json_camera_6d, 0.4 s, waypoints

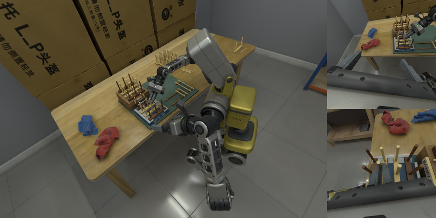R -83 -47 1111, -37 92 11, -79 -38 48, 7. L 9 57 713, -62 1 78, 75 -28 60, 110. Base. Camera 912, -13 -66 -74
{"right": {"position": [-0.083, -0.047, 1.111], "rotation": [-0.484, -0.085, -0.871, -0.794, -0.375, 0.478], "gripper": 0.007}, "left": {"position": [0.009, 0.057, 0.713], "rotation": [-0.219, -0.961, -0.168, 0.749, -0.277, 0.602], "gripper": 0.110}, "base": [0.000, 0.000, 0.000]}

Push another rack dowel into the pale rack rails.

{"right": {"position": [-0.082, -0.043, 1.116], "rotation": [-0.489, -0.073, -0.869, -0.794, -0.376, 0.478], "gripper": 0.000}, "left": {"position": [0.009, 0.058, 0.713], "rotation": [-0.219, -0.961, -0.169, 0.749, -0.277, 0.602], "gripper": 0.110}, "base": [0.000, 0.000, 0.000]}
